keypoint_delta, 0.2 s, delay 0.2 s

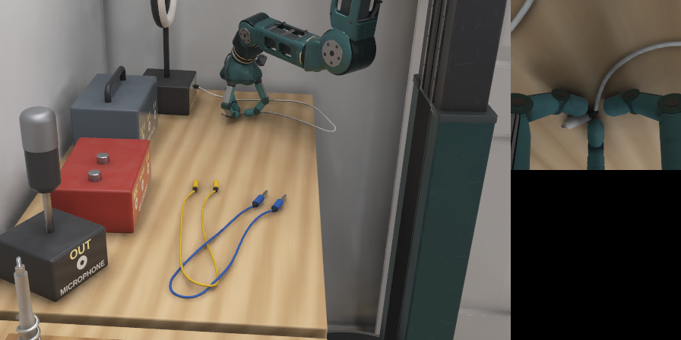R -18 647 1613, 0 100 0, 46 0 -89, 20, tips 0 -19 136, 16 9 136, -16 9 136. Base. Camera 649, 1 44 90, 100 -3 0

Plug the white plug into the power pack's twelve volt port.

R500506500504500492496500508t500505500i496498500m504498500 B500500500
